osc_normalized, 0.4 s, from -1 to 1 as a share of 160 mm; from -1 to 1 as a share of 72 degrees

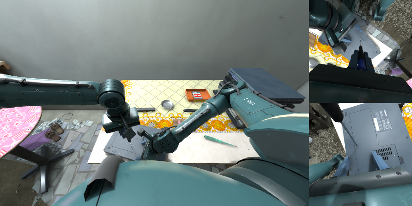R 316 -34 39, 33 47 -82, 82 -57 1, 66. L 339 3 189, 1 0 -100, 2 100 0, 17. Base. Head -20 45. Camera 105 -28 573, 67 -24 -71, -34 -94 0

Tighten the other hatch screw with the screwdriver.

[0.000, 0.000, 0.000, 0.000, 0.000, 0.000, -0.19, -0.010, -0.018, 0.000, -0.003, 0.001, -0.587, 1.00, 0.000, 0.000, 0.000, 0.000, 0.000]
